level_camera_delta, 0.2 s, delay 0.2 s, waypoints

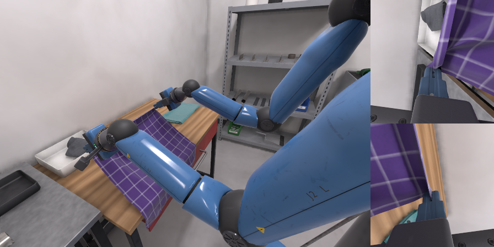R -153 339 768, -76 50 41, -44 -86 24, 2. L -333 338 441, -76 50 42, 44 87 -24, 2. Base. Camera 1361, -2 50 86, 100 4 0

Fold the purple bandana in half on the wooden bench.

R390525560497501495498 L391525559498499495498 B500500500
